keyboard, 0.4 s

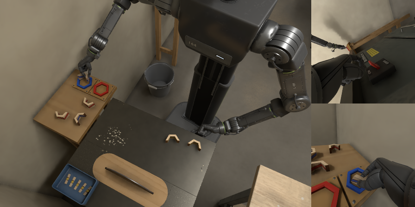R -390 924 694, 1 90 -44, -100 -3 -9, 0, tips 12 31 105, 13 48 105, 6 37 54, -9 36 48, -19 35 44. L 195 1058 377, -66 26 -70, 72 0 -69, 0, tips 28 -65 79, 24 -92 102, 4 -33 53, -8 -31 49, -19 -31 46. Base. Camera 1878, -2 87 49, 100 2 0

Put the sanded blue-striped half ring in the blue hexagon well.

R> d1 s3 i4 e3 thumb 0 -1 0 index 0 1 0 ring 0 -1 1 little 1 0 1
